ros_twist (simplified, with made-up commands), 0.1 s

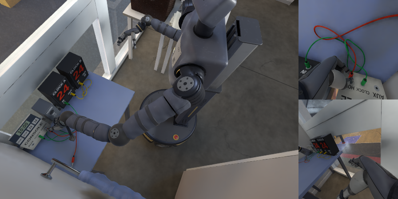R 416 -269 91, 6 81 -58, 100 -7 0, 96, tips 15 -12 123, 21 106 124, 4 106 125, -13 107 122, -28 104 102. L 730 373 44, 85 37 -37, 16 48 86, 1, tips 15 -36 125, 17 -60 127, 7 -45 63, -10 -42 56, -22 -42 51. Base. Camera 232 559 1052, -2 -42 -91, -99 -14 9

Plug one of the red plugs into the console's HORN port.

right_twist: {linear: {x: 0.000, y: 0.000, z: 0.000}, angular: {x: 0.00, y: 0.00, z: 0.00}}
right_gripper: {position: 0.096}
right_thumb: {thumb_x: 0.000, thumb_y: 0.000, thumb_z: 0.000}
right_index: {index_x: 0.000, index_y: 0.000, index_z: 0.000}
right_middle: {middle_x: 0.000, middle_y: 0.000, middle_z: 0.000}
right_ring: {ring_x: 0.000, ring_y: 0.000, ring_z: 0.000}
right_little: {little_x: 0.000, little_y: 0.000, little_z: 0.000}
left_twist: {linear: {x: 0.000, y: 0.000, z: 0.000}, angular: {x: 0.00, y: 0.00, z: 0.00}}
left_gripper: {position: 0.005}
left_thumb: {thumb_x: -0.003, thumb_y: 0.013, thumb_z: 0.002}
left_index: {index_x: -0.002, index_y: -0.018, index_z: 0.002}
left_middle: {middle_x: 0.000, middle_y: 0.000, middle_z: 0.000}
left_ring: {ring_x: 0.000, ring_y: 0.000, ring_z: 0.000}
left_little: {little_x: 0.000, little_y: 0.000, little_z: 0.000}
cmd_vel: {linear: {x: 0.000, y: 0.000}, angular: {z: 0.00}}
